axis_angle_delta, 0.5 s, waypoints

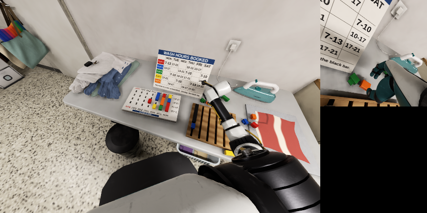R 458 -550 814, 0 0 -100, 60 -80 0, 34, tips 15 22 124, 24 71 125, 7 71 125, -10 40 66, -22 39 59. Base. Head -17 52. Camera 86 -28 1419, 55 -18 -81, -30 -95 1

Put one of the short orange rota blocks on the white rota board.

position: 0.0 0.0 -4.5; gripper: 3.5; thumb: 0.0 0.0 0.0; index: 0.0 0.0 0.0; middle: 0.0 0.0 0.0; ring: 0.0 0.0 -0.1; little: 0.0 -0.1 -0.1
base: 0.0 0.0 0.0
head: 0.1 -0.1
